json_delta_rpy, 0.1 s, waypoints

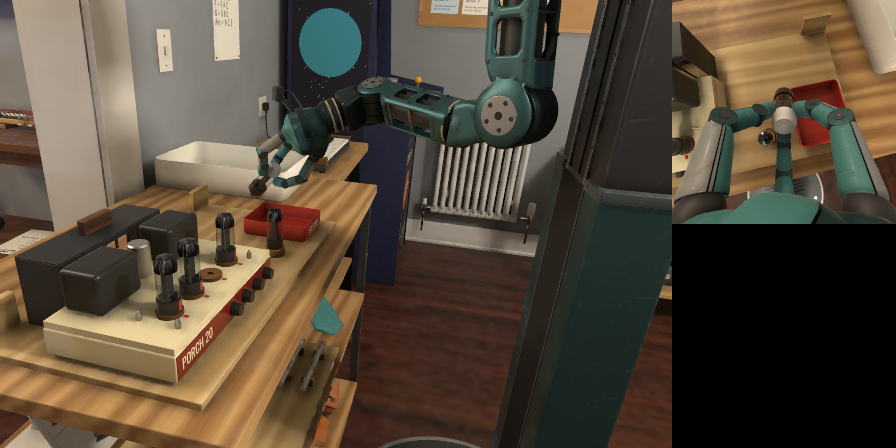R 439 -118 966, 64 -18 -75, -60 -73 -34, 22, tips 0 -19 151, 17 10 152, -16 9 151. Base. Camera 162 743 1223, 16 -92 -37, -98 -19 5

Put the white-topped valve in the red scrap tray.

{"arm": {"position": {"x": -0.9, "y": -63.4, "z": -30.0}, "rotation": {"roll": -0.3, "pitch": -0.1, "yaw": -1.6}, "grip": 0.17, "thumb": {"thumb_x": 0.0, "thumb_y": 32.0, "thumb_z": -20.0}, "index": {"index_x": -38.0, "index_y": -24.0, "index_z": -33.0}, "middle": {"middle_x": 38.0, "middle_y": -22.0, "middle_z": -33.0}}, "base": {"forward": 0.4, "left": 0.0, "turn_left": 0.0}}
